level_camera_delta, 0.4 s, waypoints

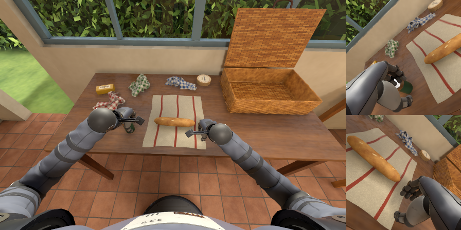R 146 585 334, 0 100 2, -1 -2 100, 39, tips 15 20 125, 21 74 126, 4 74 125, -12 75 122, -27 77 109. L -189 505 336, 0 100 3, -3 3 -100, 39, tips 16 -21 124, 21 -74 125, 4 -76 125, -12 -76 122, -27 -79 109. Base. Head 0 52. Camera 664, 0 79 62, 100 0 0

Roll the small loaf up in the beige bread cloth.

R498514492502505500501t500499500i500500500m500500500r500500500l500500500 L538554500496497500501t500503500i500500500m500502500r500501500l500503500 B500500500 E499500
